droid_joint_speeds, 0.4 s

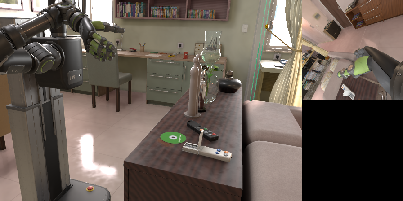R joints 146 90 80 142 -110 -94 161, 426 -220 438, 89 35 -31, 21 -89 -41, 82, tips 35 8 115, 25 105 108, 7 107 113, -12 103 109, -29 98 91. Torso joints 687. Camera 751 -879 483, -29 91 -30, 95 31 3

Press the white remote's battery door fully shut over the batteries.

[0.00, 0.00, 0.00, 0.00, 0.00, 0.00, 0.00, 0.71, -0.005, 0.150, -0.095, 0.005, 0.038, -0.032, -0.003, 0.047, -0.032, -0.014, 0.053, -0.042, -0.025, 0.032, -0.030, 0.000]
